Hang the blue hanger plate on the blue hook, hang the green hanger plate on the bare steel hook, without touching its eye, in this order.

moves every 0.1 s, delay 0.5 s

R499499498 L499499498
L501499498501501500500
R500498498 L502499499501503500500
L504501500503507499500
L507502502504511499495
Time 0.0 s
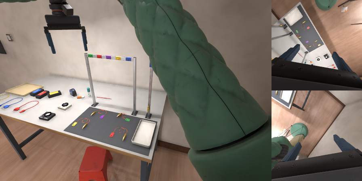C528 R621514332500600500589500545110e501478349 L433529385500600500411500455110e361493283

L510503503506514499500
L513504504507516499500
L513505504508518499500e498512507
L514505504508519499496
L513504503508518500500
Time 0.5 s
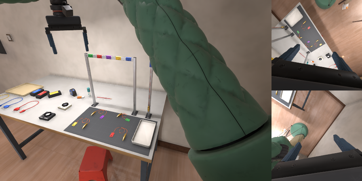C528 R622514332500600500589500545110e501478349 L434529386501600503408502461105e361494283

L513504503508518501497
L513504504508518501500
L513505504508518501500e499513508
L513504504508518502500e499511506
L514503504509518502496e500511507
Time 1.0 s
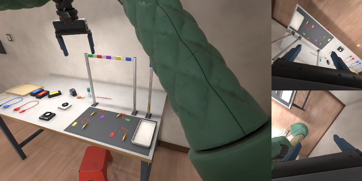C528 R622514332500600500589500545110e501478349 L441533389505599515400506492101e359498284

L514504504509517502500
L513504504509517503497
L512504504509517504500
L513504504509517504500
L514504504510517504500
